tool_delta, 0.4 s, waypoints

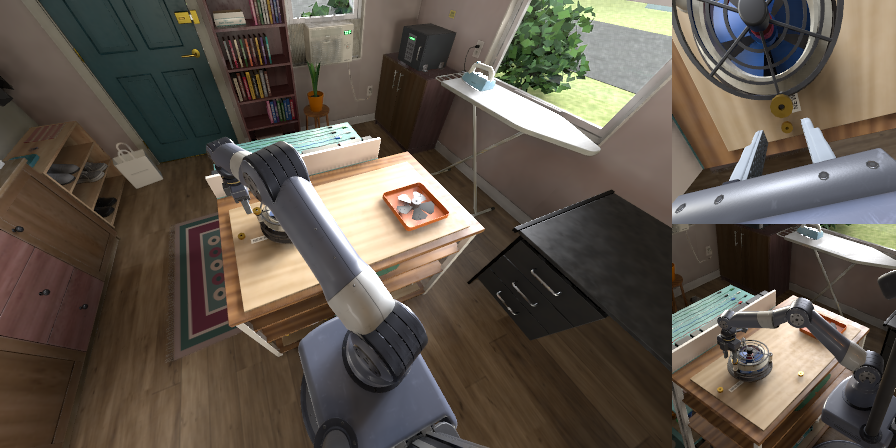R -322 602 555, 0 100 0, 41 0 -91, 45. Base. Head -22 52. Camera 796, 0 79 62, 100 0 0

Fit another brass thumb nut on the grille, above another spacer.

R469494500500500405500 E501499
